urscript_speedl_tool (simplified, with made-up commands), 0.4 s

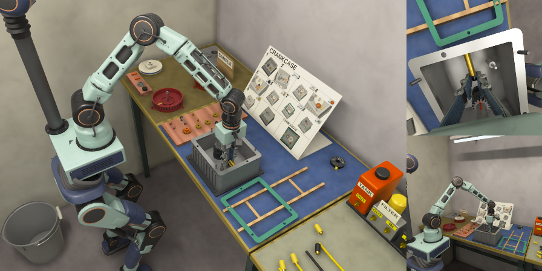R 96 1005 905, 0 100 0, -86 0 -51, 15. Base. Camera 1061, 0 70 72, 100 0 0

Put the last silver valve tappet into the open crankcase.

speedl(in_tool([0.000, 0.000, 0.000, 0.00, 0.00, 0.00]), a=5)
rq_move(202)
set_base([0.000, 0.000, 0.000])
